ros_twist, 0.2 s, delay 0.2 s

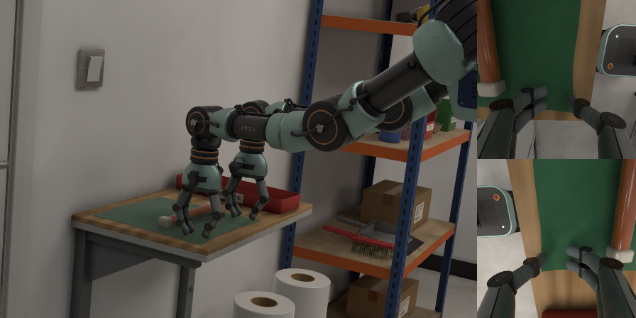R 621 -100 884, 0 0 -100, 100 0 0, 26, tips 0 -22 146, 12 21 147, -12 21 146. L 622 114 883, 0 0 -100, -100 0 0, 26, tips 0 22 146, 12 -21 146, -12 -21 146. Base. Camera -224 1547 1355, 46 -87 -18, -87 -48 11

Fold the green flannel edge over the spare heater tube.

right_twist: {linear: {x: -0.003, y: -0.001, z: -0.002}, angular: {x: 0.00, y: 0.00, z: 0.00}}
right_gripper: {position: 0.026}
right_thumb: {thumb_x: 0.000, thumb_y: 0.000, thumb_z: 0.000}
right_index: {index_x: 0.000, index_y: 0.000, index_z: 0.000}
right_middle: {middle_x: 0.000, middle_y: 0.000, middle_z: 0.000}
left_twist: {linear: {x: -0.003, y: -0.001, z: 0.000}, angular: {x: 0.00, y: 0.00, z: 0.00}}
left_gripper: {position: 0.026}
left_thumb: {thumb_x: 0.000, thumb_y: 0.000, thumb_z: 0.000}
left_index: {index_x: 0.000, index_y: 0.000, index_z: 0.000}
left_middle: {middle_x: 0.000, middle_y: 0.000, middle_z: 0.000}
cmd_vel: {linear: {x: 0.000, y: 0.000}, angular: {z: 0.00}}
